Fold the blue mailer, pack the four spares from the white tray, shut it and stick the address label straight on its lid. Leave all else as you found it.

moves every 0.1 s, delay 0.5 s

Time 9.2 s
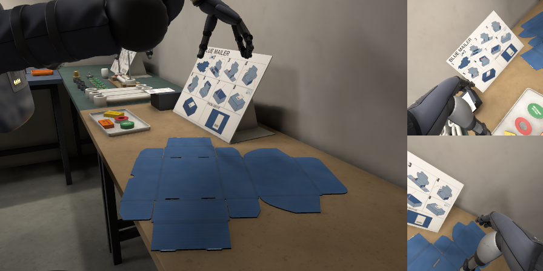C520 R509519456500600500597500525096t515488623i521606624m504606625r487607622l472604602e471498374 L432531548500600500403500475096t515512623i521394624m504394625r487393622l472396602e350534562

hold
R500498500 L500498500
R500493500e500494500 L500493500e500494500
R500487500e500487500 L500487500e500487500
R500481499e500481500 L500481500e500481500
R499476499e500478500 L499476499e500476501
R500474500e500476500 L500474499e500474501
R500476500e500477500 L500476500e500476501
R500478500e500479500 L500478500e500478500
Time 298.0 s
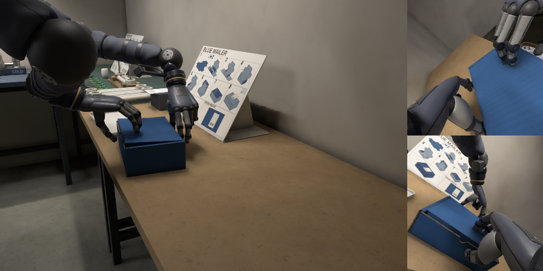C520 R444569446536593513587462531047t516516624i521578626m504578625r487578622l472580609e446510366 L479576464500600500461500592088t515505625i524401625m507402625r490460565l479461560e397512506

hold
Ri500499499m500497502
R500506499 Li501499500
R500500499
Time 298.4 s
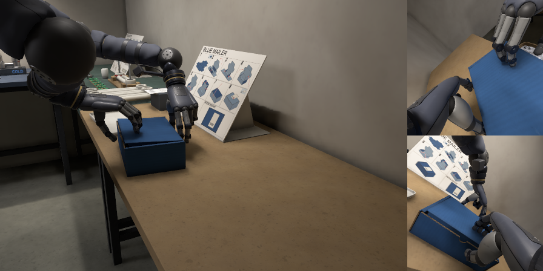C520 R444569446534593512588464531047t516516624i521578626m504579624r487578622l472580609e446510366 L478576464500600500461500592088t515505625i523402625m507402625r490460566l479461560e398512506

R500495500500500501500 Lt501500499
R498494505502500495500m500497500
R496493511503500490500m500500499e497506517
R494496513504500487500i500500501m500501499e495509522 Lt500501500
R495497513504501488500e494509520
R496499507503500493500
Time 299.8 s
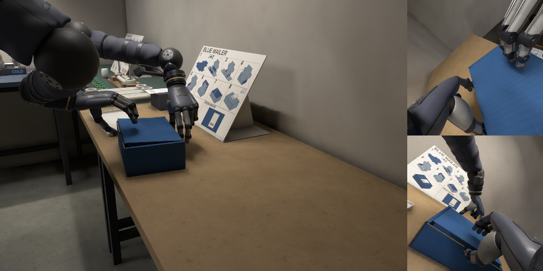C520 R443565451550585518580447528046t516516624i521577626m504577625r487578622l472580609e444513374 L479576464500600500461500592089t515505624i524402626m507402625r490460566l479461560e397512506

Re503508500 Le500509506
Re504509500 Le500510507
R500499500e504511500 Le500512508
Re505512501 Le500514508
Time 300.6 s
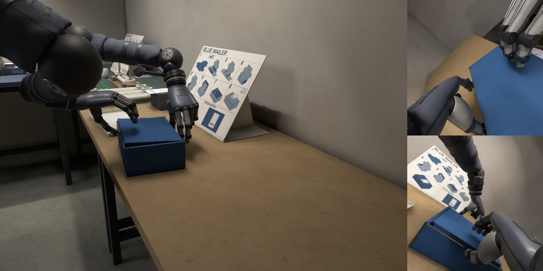C520 R443565451550585518580447528046t516516624i521577626m504577625r487578622l472580609e445518373 L479576464500600500461500592089t515505624i524401625m507402625r490460566l479461560e397517509

Re503510502 L500500500e501510504
Re502508501 Le501508503
R500500500
hold
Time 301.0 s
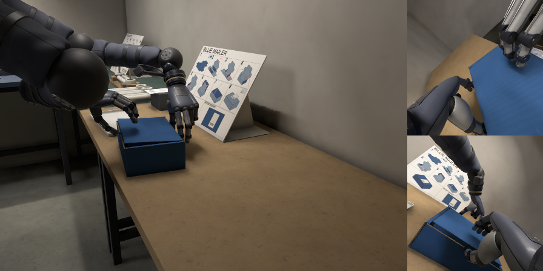C520 R442565451550585518580447528046t516516624i521577626m504577625r487578622l472580609e448523374 L479576464500600500461500592089t515505624i524401625m507402625r490460566l479461560e398523512

hold
hold
hold
R503501501 L499501499500501500500
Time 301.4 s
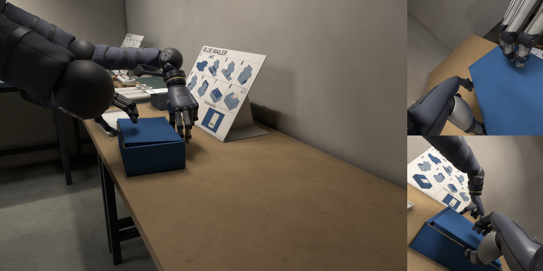C520 R443565451550585518580447528046t516516624i521577626m504577625r487578622l472580609e449526374 L479576464500600500461500592089t515505624i524401625m507402625r490460566l479461560e398526514

R506501502499501500500 L498501499500502500500
R508501502 L498501500500502500500
R507501502
R505500501 Li500501500
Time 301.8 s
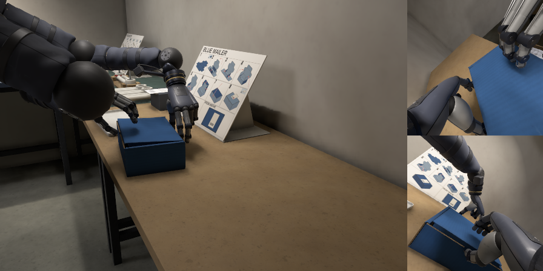C520 R443565451550585518580447528046t516516624i521577626m504577625r487578622l472580609e449526374 L479576464500600500461500592089t515505624i524401625m507402625r490460566l479461560e398526514

hold
R502497500t499503500
R502494500t499504500 Lt500499500i501501500
R502492500t499505500
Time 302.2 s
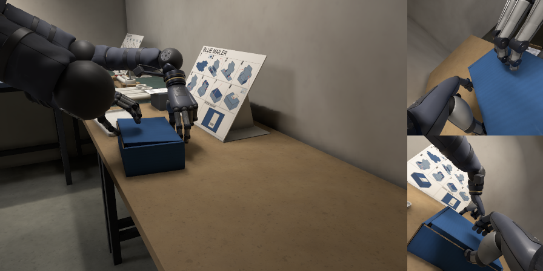C520 R445566452550585517581448528048t515514624i521577626m504577625r487578622l472580609e449525373 L478576464500600500463500593089t515505624i523401625m507402625r490460566l479461560e398526514

R502492500t499506500
Rt499507500
R501498499 Li502501501
R497500496501500498500t499507500 Lt500500501
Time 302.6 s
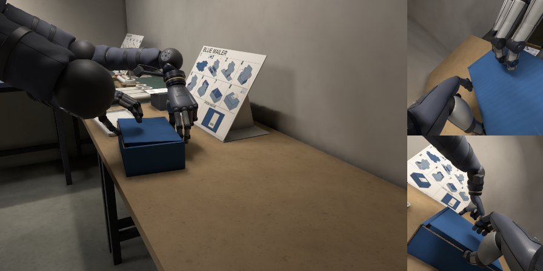C520 R445564452550585517581448528050t515513624i521577626m504577625r487578622l472580609e449525373 L478576464500600500463500593089t515505624i523401625m507402625r490460566l479461560e398526514

R494502492
R494505489501500497500t499506500 Li502502500
R496508488501500496500t499503499
R498511488501500496500t500498500
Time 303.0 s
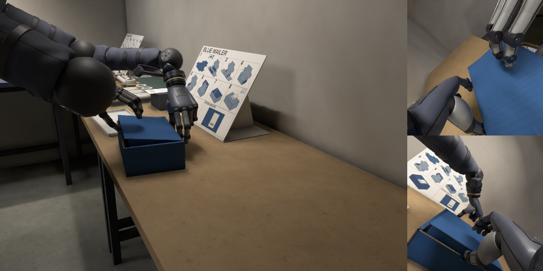C520 R445562452549585517581448528048t515514625i521577626m504577625r487578622l472580609e450524373 L478576464500600500463500593088t515504624i523401625m507402625r490460566l479461560e398526514

R501511488501500496500t500496500e494512486
R503509492501500497500t501496500e493513485
R506507496501500498500t501497500e494509488 Lt500500499i499500500
R507504500e495505491
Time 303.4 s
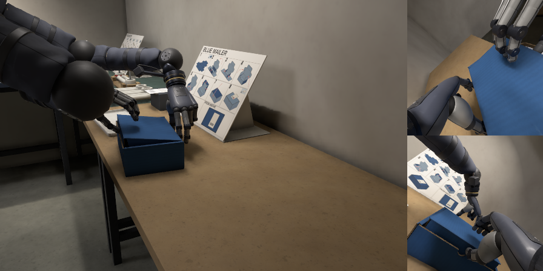C520 R444564448553583518578444527042t514521625i521577626m504577625r487578622l472580609e449526371 L478576464500600500463500593088t515505625i525403626m507402625r490460566l479461560e398526514

R508503501e496504493 Li499499500
Rt500501500 Lt500501500
Rt500502500
Rt500503500
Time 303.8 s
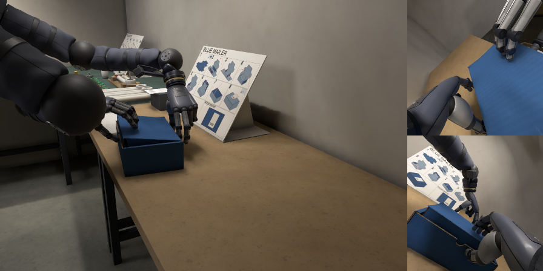C520 R445568445557580519576440526046t515516624i521577626m504577625r487578622l472580609e446530366 L478576464500600500463500593087t515504625i525403625m507402625r490460566l479461560e398527514

Rt500504500 Li502500500
hold
Rt500505500
hold
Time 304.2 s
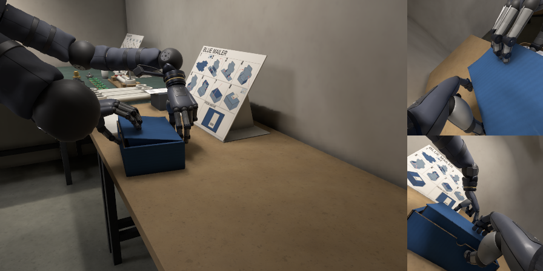C520 R447568445557580519576440526049t515514624i521577626m504577625r487578622l472580609e445531364 L478576464500600500463500593089t515505624i523402625m507402625r490460566l479461560e398527514

R501498500499500501500t499506500 L498500499500501502500
R500495500499500504500 L497500498499501504500
R500492500498501506500 L496500498498501506500i502500500
R499489500497501508500t500507499 L494500498497500508500
R498486500497500510500t500508499 L492501497497500511500
R499484499496500512500 L491502496496501513500
R500484499496500513500t500508499 L490503496495501513500
R500485500496500513500t500509499e507489500 L490504496495501513500i503500500
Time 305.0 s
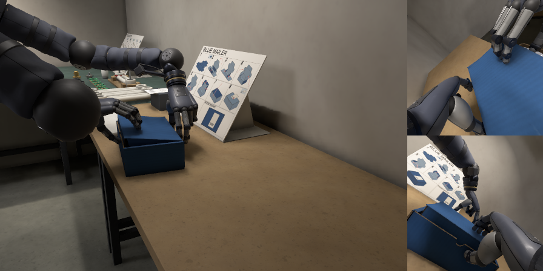C520 R446567445553583518578444527049t515513625i521577626m504577625r487578622l472580609e446530363 L478576464496600499463500593089t515505624i523401625m507402625r490460566l479461560e399526513

R500486500496500513500e507488501 L490504496495501514500
R501487501496500513500 L490503496495501514500
R502488500496500512500t500509499 L490503496496501512500t501500500
R502490500496500511500t500510499 L490504496496501511500
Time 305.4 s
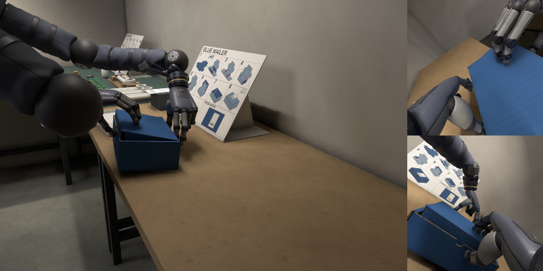C520 R445562445540591513586458529049t515514624i521577626m504577625r487578622l472580609e447528362 L474577462480598493463499593089t515505624i523401625m507402625r490460566l479461560e402525508

R502493500497500509500 L491504496497501510500i503501500
R502495501498500507500 L493502497497501508500
R502496501498500505500 L495501498498501505500
R501498501499500503500t501510499 L497500498e503494497
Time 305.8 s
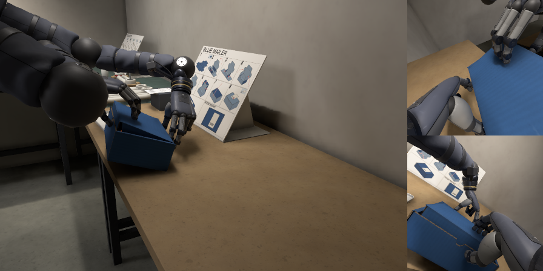C520 R444557444521597507592478531048t515514624i521577626m504577625r487578622l472580609e450524362 L470578461461591487463498593089t514505624i523401625m507402625r490460566l479461560e406523502

R501499500 L498499498499501501500t502500500e502495500
Rt501510499 Le501498500
hold
hold
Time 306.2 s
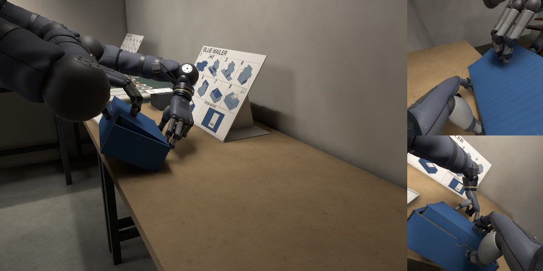C520 R444555444508600503594491532048t515515624i521577626m504577625r487578622l472580609e450522363 L466580460450585483463497593088t514505624i523401625m507402625r490460566l479461560e409521496

Rt501510499
Rt501511499
hold
hold
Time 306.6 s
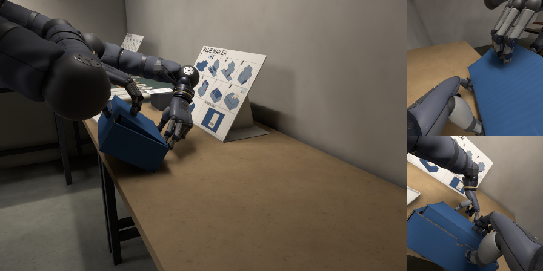C520 R443554444506600502594493532047t515515624i521577626m504577625r487578622l472580609e450522363 L466580460448584482463497593088t515505624i524402625m507402625r490460566l479461560e409520495

R501501500500500498500 L500498499500501498500
R501503500501500496500 L501497500501501495500
R500505500502500493500 L503496501502501493500i503500501
R500506500503501491500 L505495501502501491500
R500508500504501488500 L507494501503501489500t502501500
R501511500504500487500 L507494502504501487500
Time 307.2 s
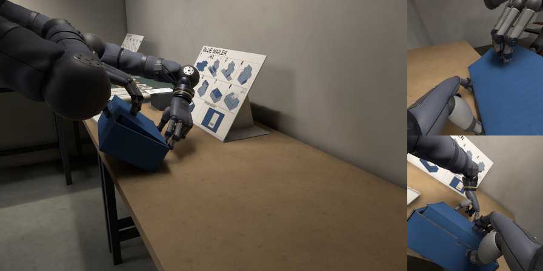C520 R444554444506600502594493532046t515516624i521577626m504577625r487578622l472580609e450522363 L466580460448584483463497593088t515505624i524402625m507402625r490460566l479461560e409520496

R501512500504500486500e497505500 L507494502504501486500i503501500
R502513501505500486500e497505501 L507495502504501486500
R503514501505500485500e496507501 L507496502504501486500
R503514501505500486500e495508501 L507496501504501487500
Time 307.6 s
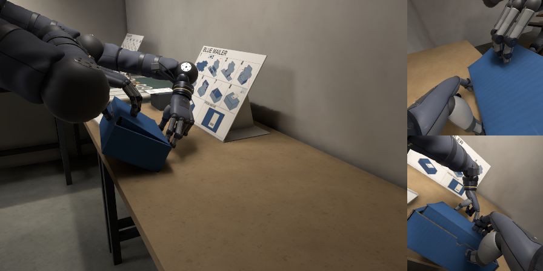C520 R444556444517598506593483531046t515516624i521577626m504577625r487578622l472580609e449524362 L469579461458589486463497593089t515505624i524401626m507402625r490460566l479461560e406522502

R503513501504500487500 L506497501504501487500
R504513501504500488500t501509500 L505498501503502488500i503500499
R504511501504500489500 L503499501503502490500t501499500
R504510502503500492500 L503499500502501492500
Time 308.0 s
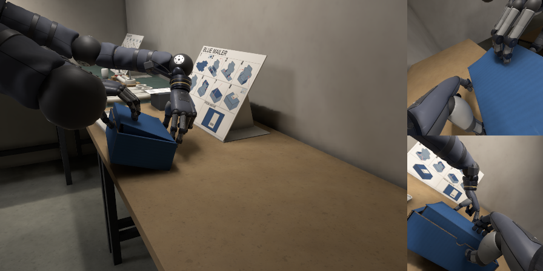C520 R444561445535593512588463530046t515516624i521577626m504577625r487578622l472580609e448527363 L473577462476597492462498593089t515506624i524402626m507402625r490460566l479461560e403523510

R503507501502500494500t501509499 L501500499501501495500
R503503501501500496500 L500500499501501497500
Lt500501500
Li503499500
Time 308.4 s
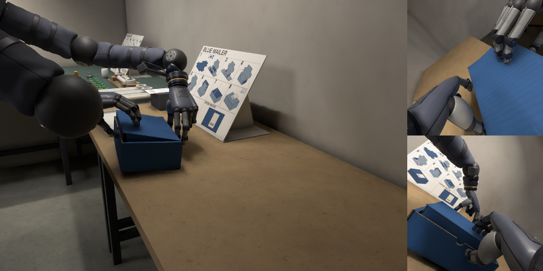C520 R446566445551584517580446527046t515516625i521577626m504577625r487578622l472580609e446531363 L477576464493600498463499593089t516505624i524402625m507402625r490460566l479461560e400524514

hold
Li503499500
R502501500t501508498i500500499
R499499500500501501500
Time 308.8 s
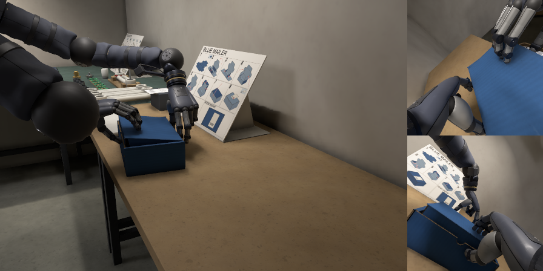C520 R446568445556580519576440526046t515517625i521578626m504577625r487578622l472580609e445532363 L478576464500600500463499593087t515504624i524402625m507402625r490460566l479461560e399524515

R496498500499501504500t501507498
R496497502497501510500t500506499e503496503 Li502499500
R497496504495501514500
R498499504495500515500t500502500 Li500499500
R498504503496500514500
R499507501496500513500t500498501i500500501 Li499500500
R499507500497500511500t499495501
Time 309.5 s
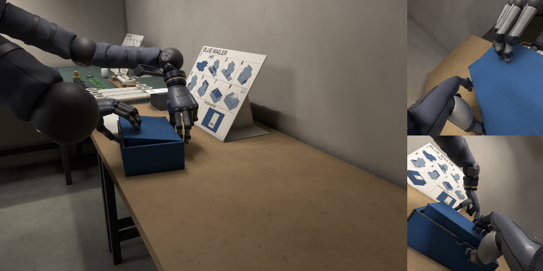C520 R445568445553583517579444526044t516520623i521578625m504579626r487578622l472580609e445532364 L478576464500600500463500593089t515505624i526402625m507402625r490460566l479461560e399524515

R500504499498500507500t499494501m501497499
Li499501500
hold
Rt500499500m500497500
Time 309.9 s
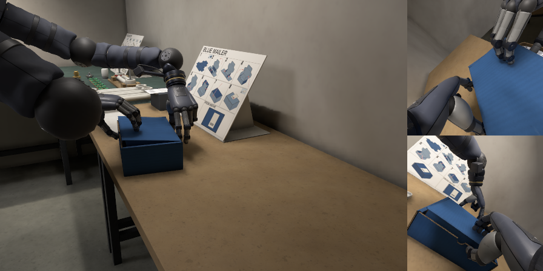C520 R444569446534593511589464529041t516522623i521578625m504579626r487578622l472580609e446531364 L478576464500600500463500593089t515505624i525401625m507402625r490460566l479461560e399524515

hold
hold
R502481499499497501500t500497500i500502500m499501500r500503500l500503500e508487499 L503479504t500492500i500509500m500508500
R505464497499494501500m499502500e513477493 L504458509500499499500t500488500i500513500m500512500
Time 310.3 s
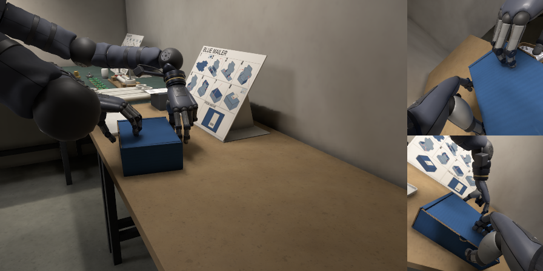C520 R443570446526596508591472530047t515516624i521578626m505578625r487578622l472580609e446530363 L478576464500600500464500593089t515505624i524402625m507402625r490460566l479461560e399524515

R510470494498489501500m500503500e511473480 L500453519499496497500t500489500i500512500m500512500
R513487491497484502500m500502500 L493463527498492496500t500489500i500512500m500512500
R515494490496482503500 L487477534497488493500t500489500i500512500m500512500
R516496490496482503500m500501500 L483491537496486492500t500490500i500512500m500512500
R515497490497482502500 L481499539496485491500t500490500i500511500m500512500
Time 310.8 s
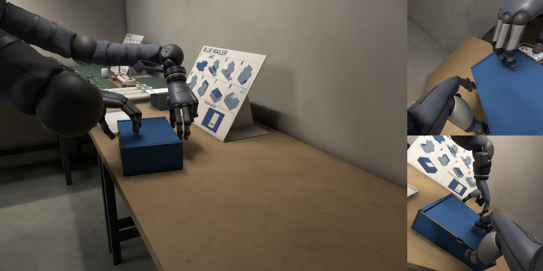C520 R445563445525596509590473534049t515514624i521579626m504578625r487580622l472582609e449526362 L479567465500600500463500593075t515498625i524410625m507408625r490460566l479461560e399521517

R515496490497482502500 L480499539497484491500t500490500i500505500m500506500e454505533
R516496490497482503500 L480498538497485491500t500499500i500501500m500501500e453502530
R516496490497482503500 L480499537496485491500t500491498i499506499m500506498r500500499l500500499e453501525
R516497490497481503500 L481499537496485492500t500498500i500502500m500502500r500500499l500500499
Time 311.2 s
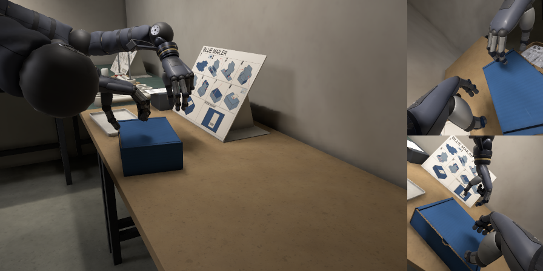C520 R450559441520598509580479557052t515513624i521580626m504580625r487581622l472582609e450515347 L475557479510599497449507586047t515485625i524425625m507423626r490460566l479461560e387520532

R515497490496481503500 L481499538497485492500t500491498i499504499m500505499
R515497490496482503500 L481499538497485491500t501482495i499508498m499508497r500500497l500500498
R516496490497482502500 L481500538496485491500t500501500i500498500m500499500r500500501l500500501
R516496490497482502500 L481500537496485491500
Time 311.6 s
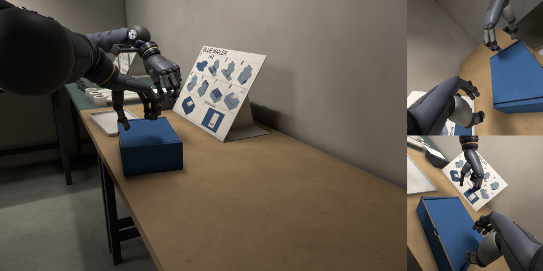C520 R457557437514599508562485577052t515513624i521580626m504580625r487581622l472582609e448505334 L467556495524597496433520571033t515478624i524430625m507430625r490460566l479461560e367522544

R516496490497482503500e501480498 L481499537497485491500t499511503r500500502
R515497490496482503500 L481499537497485491500
R516496491496482503500 L482499537497484491500
R515497491496481503500 L482499537497485491500
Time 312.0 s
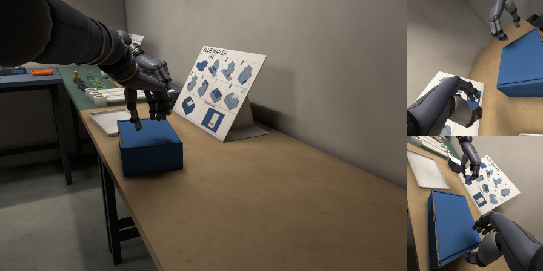C520 R463556433508600506539491592052t515513624i521580626m504580625r487581622l472582609e446496329 L459555512538593498422533553012t516464621i523437624m506437623r490460564l478461558e347520551

R514496491497482502500 L482499536497485492500
R508498494499489501500 L482499536496485491500
R502499498500496501500 L482499536496485491500
R499500500 L481500537497484491500
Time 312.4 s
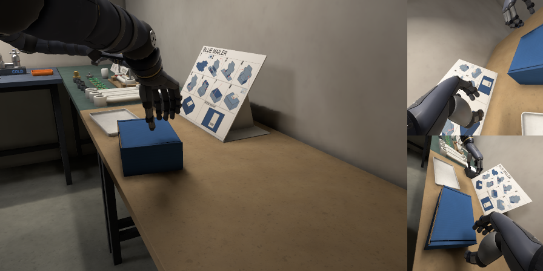C520 R470555429503600502514498599052t515513624i521580626m504580625r487581622l472582609e447490329 L451554528550587504417546533029t515475624i523431625m506432625r490460566l478461560e330517553

L482500538497484491500
L482501538497484492500
L482500537497484492500
L482500537497484491500
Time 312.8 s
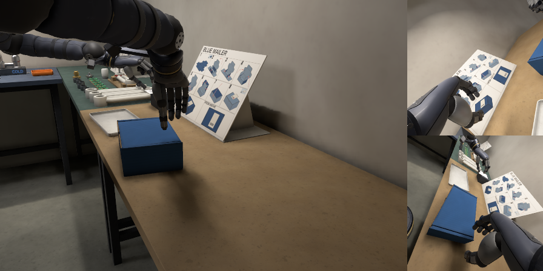C520 R474554426500600500498500600052t515513624i521580626m504580625r487581622l472582609e448491330 L444553543559580511419558512029t515475624i523431625m506432625r490460566l478461560e317521549

L482500537497484491500
L482500537496484491500
L483500534497486492500
L490500521498491495500
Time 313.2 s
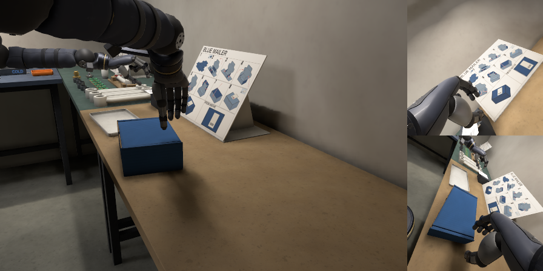C520 R474554426500600500497500600052t515513624i521580626m504580625r487581622l472582609e448491330 L436553560565573522427568491029t515475624i523431625m506432625r490460566l478461560e307534538

L497500507
hold
hold
L501496480
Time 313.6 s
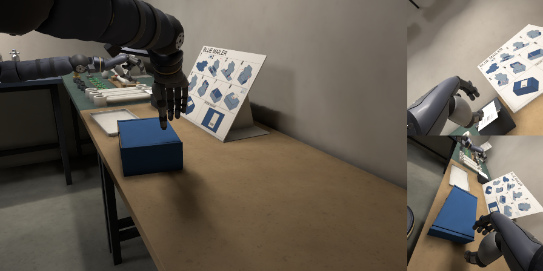C520 R474554426500600500497500600052t515513624i521580626m504580625r487581622l472582609e448491330 L428552576568565533441576473029t515475624i523431625m506432625r490460566l478461560e306546526

L502492461
L503490453
L503490453
L503491454500501500500
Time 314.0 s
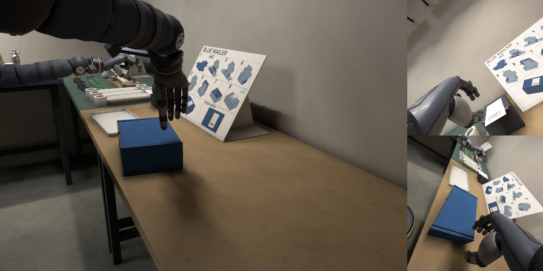C520 R474554426500600500497500600052t515513624i521580626m504580625r487581622l472582609e448491330 L427552578568564535443576471029t515475624i523431625m506432625r490460566l478461560e307547524

L502491458
L501494473
hold
hold
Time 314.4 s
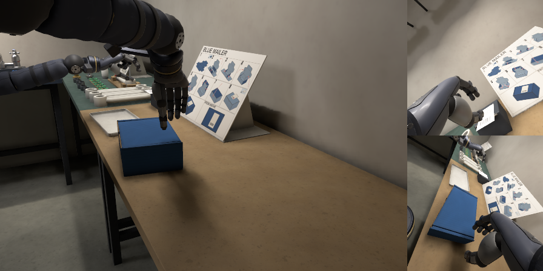C520 R474554426500600500498500600052t515513624i521580626m504580625r487581622l472582609e448491330 L428549560568564535443576471029t515475624i523431625m506432625r490460566l478461560e308556512

hold
hold
hold
L500500500
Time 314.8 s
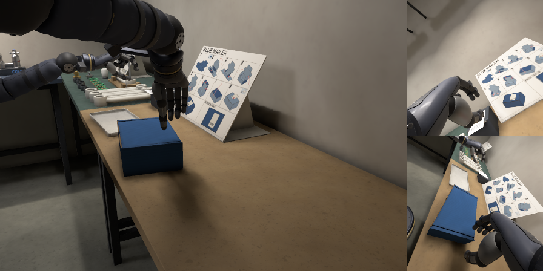C520 R474554426500600500497500600052t515513624i521580626m504580625r487581622l472582609e448491330 L429546548568564535442576471029t515475624i523431625m506432625r490460566l478461560e309560503

hold
hold
hold
L497511519501500498500
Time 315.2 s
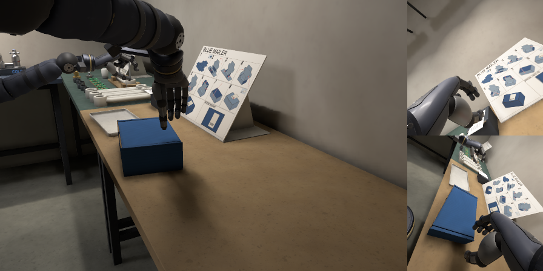C520 R474554426500600500497500600052t515513624i521580626m504580625r487581622l472582609e448491330 L429546548568564534442576471029t515475624i523431625m506432625r490460566l478461560e309560504

L494521539502499496500
L493526548502499495500
L493526547502499495500
L495529543503499494500
L499531539504499492500
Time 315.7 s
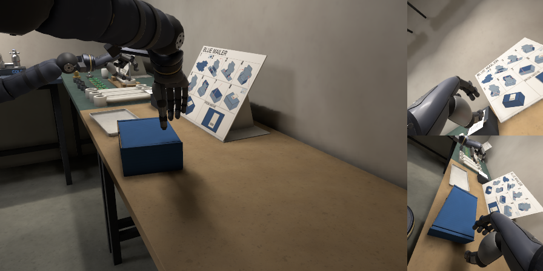C520 R474554426500600500498500600052t515513624i521580626m504580625r487581622l472582609e448491330 L429548551569564535443577472029t515475624i523431625m506432625r490460566l478461560e308559505

L508532528505499491500
L516530518506499490500
L519520511504500493500
L519508509
